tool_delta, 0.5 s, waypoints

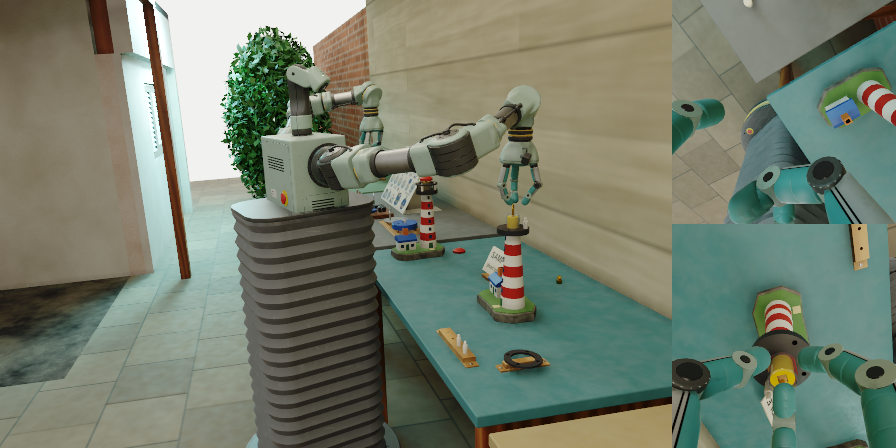R 446 302 1399, -5 100 0, -79 -4 61, 25, tips 0 -20 147, 18 10 146, -18 10 147. L 132 256 2230, -1 100 0, 99 1 14, 77, tips 0 -27 107, 49 -28 147, -49 -28 146. Base. Camera 643, -2 23 97, 100 7 0

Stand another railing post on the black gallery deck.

R604521611502498504499t500501500i500500500m500499500 L499500499500500500499t500501497i500500500m500500500 B500500500
